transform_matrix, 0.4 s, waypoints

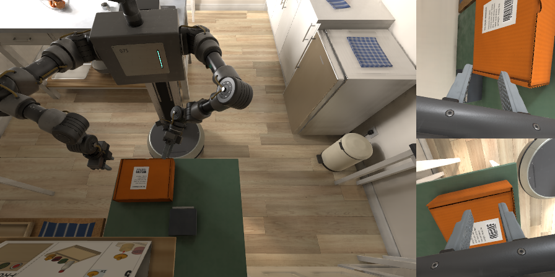R 531 -193 175, 1 0 -100, -100 8 -1, 39. L 510 59 156, 73 -43 -52, -49 19 -85, 40. Base. Camera 866 224 994, -45 5 -89, 10 100 0
right matrix: -0.078 -0.997 0.006 0.531 -0.997 0.078 0.001 -0.193 -0.001 -0.005 -1.000 0.175; gripper: 0.039
left matrix: -0.470 -0.489 0.735 0.510 -0.880 0.194 -0.434 0.059 0.069 -0.850 -0.522 0.156; gripper: 0.040
base: 0.000 0.000 0.000

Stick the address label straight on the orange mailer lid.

right matrix: -0.078 -0.997 0.005 0.521 -0.997 0.078 0.003 -0.257 -0.004 -0.005 -1.000 0.201; gripper: 0.050
left matrix: -0.470 -0.489 0.735 0.510 -0.880 0.193 -0.434 0.059 0.070 -0.850 -0.522 0.155
